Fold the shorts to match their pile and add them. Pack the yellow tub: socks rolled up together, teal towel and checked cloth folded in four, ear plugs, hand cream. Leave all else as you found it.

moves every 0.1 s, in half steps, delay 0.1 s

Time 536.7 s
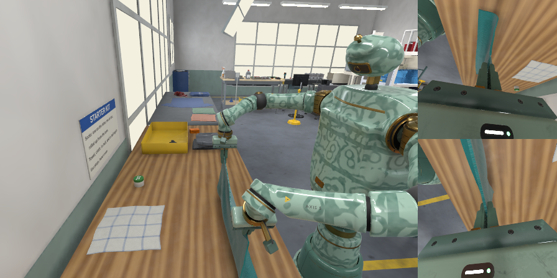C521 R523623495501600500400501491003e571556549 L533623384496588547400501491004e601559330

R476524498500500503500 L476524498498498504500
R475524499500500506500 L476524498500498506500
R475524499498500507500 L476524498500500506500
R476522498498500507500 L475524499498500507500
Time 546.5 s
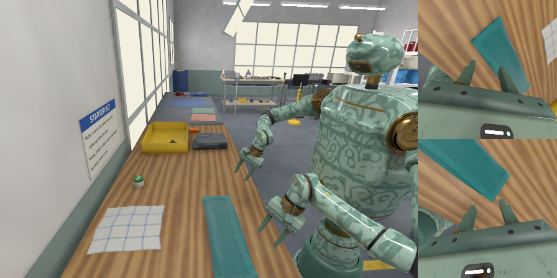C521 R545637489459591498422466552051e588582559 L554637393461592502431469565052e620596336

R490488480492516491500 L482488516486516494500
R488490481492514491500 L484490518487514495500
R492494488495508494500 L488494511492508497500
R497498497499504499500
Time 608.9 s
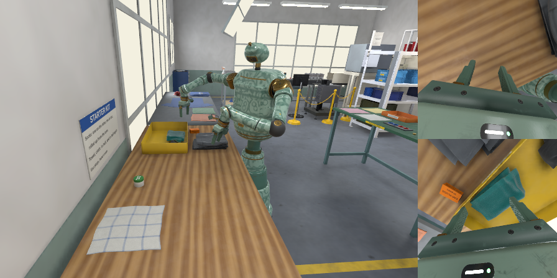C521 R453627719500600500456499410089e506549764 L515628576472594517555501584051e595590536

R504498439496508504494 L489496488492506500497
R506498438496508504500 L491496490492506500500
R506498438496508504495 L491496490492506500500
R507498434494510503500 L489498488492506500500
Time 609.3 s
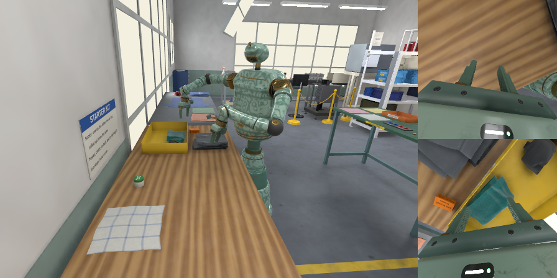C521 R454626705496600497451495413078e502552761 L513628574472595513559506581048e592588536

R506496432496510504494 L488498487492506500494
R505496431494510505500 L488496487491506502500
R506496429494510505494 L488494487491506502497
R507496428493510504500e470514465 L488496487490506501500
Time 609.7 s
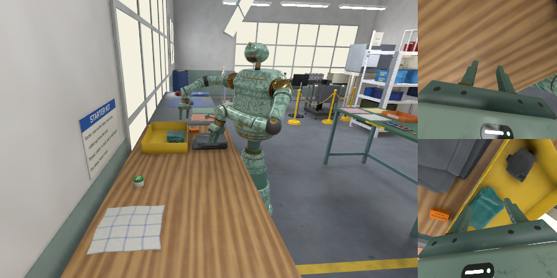C521 R455626691493600493444490418066e497556756 L510627571472596508562511577038e590587537

R506498427494510505493 L487496485489506499497
R506498424494510505500 L485496487492508500500
R508498422496510504493 L486496488492508500497
R506496421496512504500 L488496487490508501500
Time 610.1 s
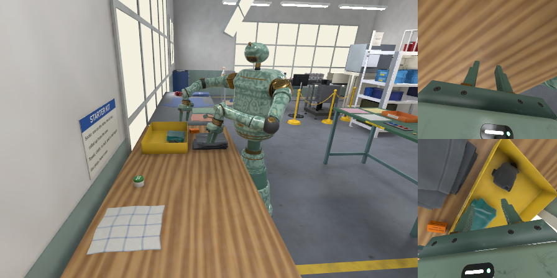C521 R456626674489599490438485423052e490560747 L507627568473596503567516573032e587586537

R506496421493512504494 L487496485490506501497
R508496422493510504500 L487496485490506501500
R506498424494510505494 L487494485489508499497
R505498425494512505500 L487494485490508501500
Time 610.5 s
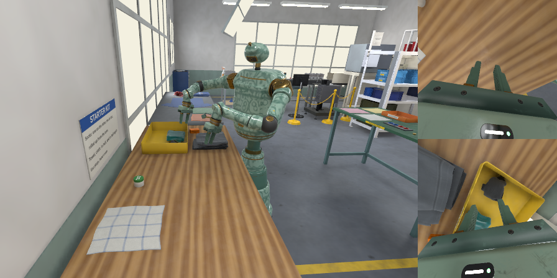C521 R457625657485598487433480429040e484565736 L504626565473596497570522568026e584585538

R506496424494512505494 L486496488490506501497
R506496427494510505500 L488496487490506501500
R506496429494508505494 L488496487490506501497
R506496432496510504500 L488496490492506500500
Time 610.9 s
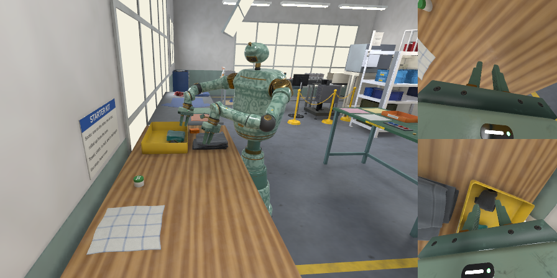C521 R458625640480597485428475436028e479568722 L501625562472596492574527562020e582584539

R507496434496510504495 L488496490492506500500
R506498435494510505500 L488496487492506500500
R506498435493508504495 L489496488493506501495
R506496438496508504500 L489496491493506501500
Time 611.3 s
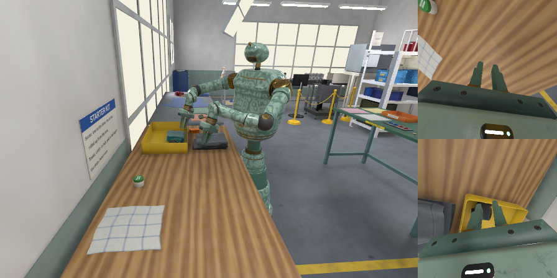C521 R459624626475595483424470442018e477570709 L498625559473595487576530557015e580583539

R505496441496508504495 L489494491491506502500
R505496444496508504500 L489494488490506501500
R505498446496508504500 L491496490492504500500
R504498466 L495498494
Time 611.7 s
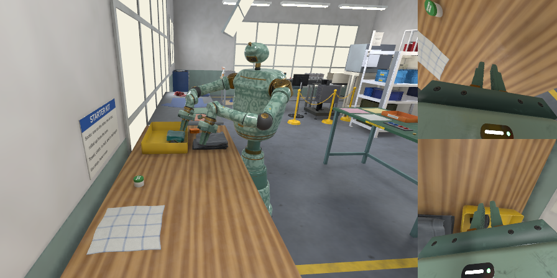C521 R461624613472594482421467448013e477571697 L495624557471594482579534552016e578582540

L499500499500502500503
hold
L501498501500500500495
hold
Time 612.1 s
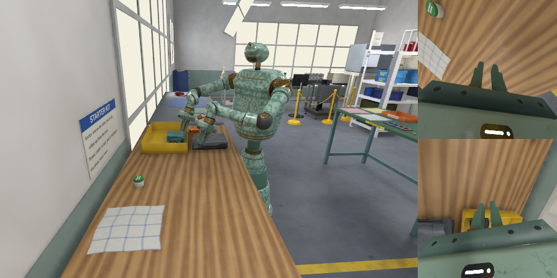C521 R461624610471594482421466449013e478572693 L495624556471594482579534550019e577582540

hold
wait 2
B500501500
B501505498
B503511496
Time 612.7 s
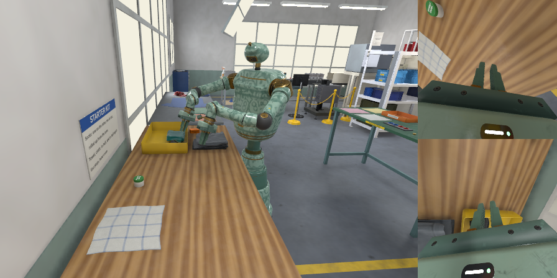C521 R461624610471594482421466449013e478572692 L495624556471594482579534551014e577582540

B505516494
B506522492
B507528490
B509533488
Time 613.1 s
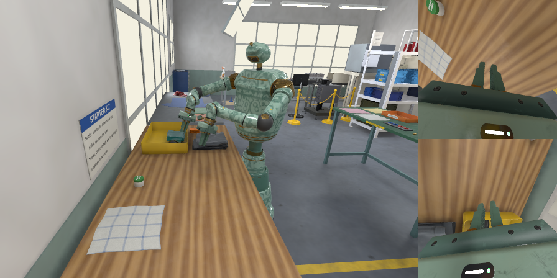C521 R462624606471594482420466451013e481572688 L495624551471594482580534549014e577582534

B510538486
B512543485
B513547483
L501500499 B514551481
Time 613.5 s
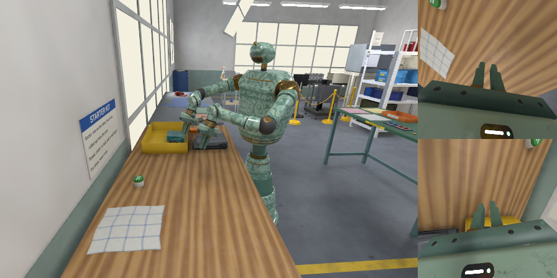C521 R465624595470594483418466454013e487572676 L496624539470594483582534546014e577582518

B515555480
B516559479
B517562478
B519564477
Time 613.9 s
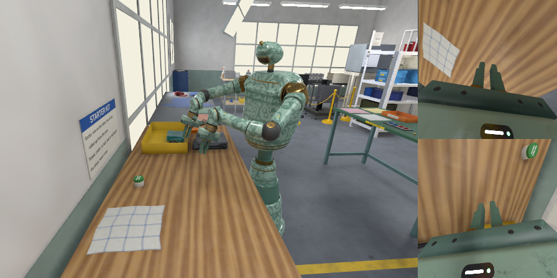C521 R469624579469594485416466459013e495572659 L496624522469594485585534541014e576582496

B519566476
B519568475
B520570475
B520571475
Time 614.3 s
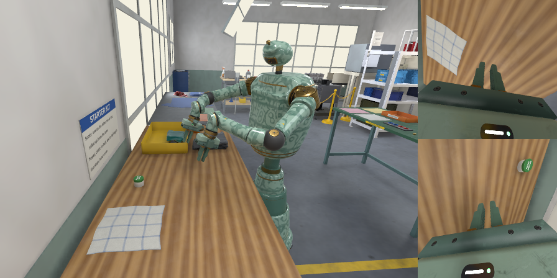C521 R472624560468594488413466465013e504572637 L495624500468594487587534535014e573582469

B520571474
B520571474
B520570475
B520569475
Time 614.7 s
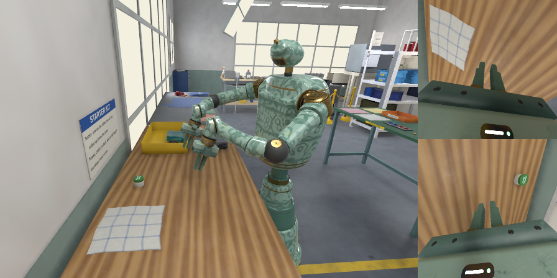C521 R473624538467594490410466472013e512572613 L492624477468594490590534528014e567582440

B519567475
B518565476
B518563478
B517561478
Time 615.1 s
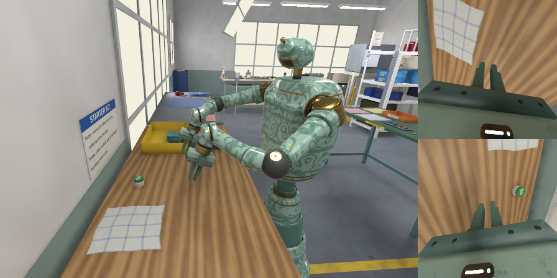C521 R473624518466594493409466479013e517572590 L487624456467594493592534521014e560582413

B516557479
B515553481
B513550482
B512546484
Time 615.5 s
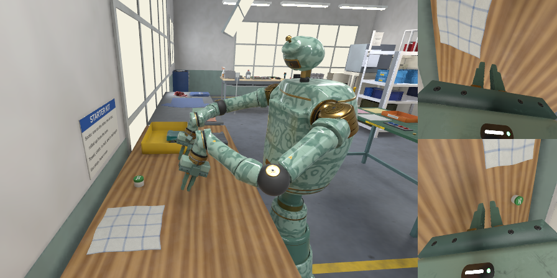C521 R472624500466594495407466485013e520572570 L482624438466594495593534515014e551582390

B511540486
B510535487
B508531489
B507525491
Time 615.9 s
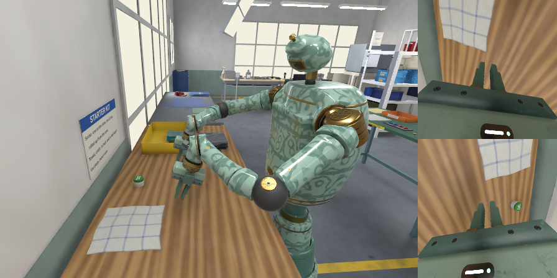C521 R471624488466594496407466489013e522572555 L478624425466594496593534511014e545582375

B505520493
B504514495
B502508497
hold
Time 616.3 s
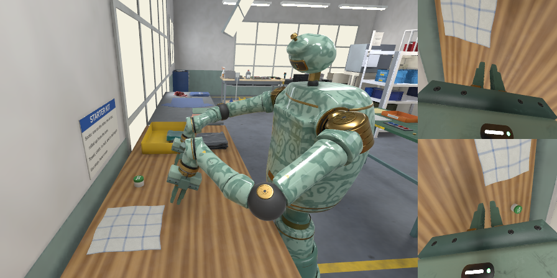C521 R470624482466594497407466491013e523572548 L475624418466594497594534509014e541582367

hold
hold
hold
hold
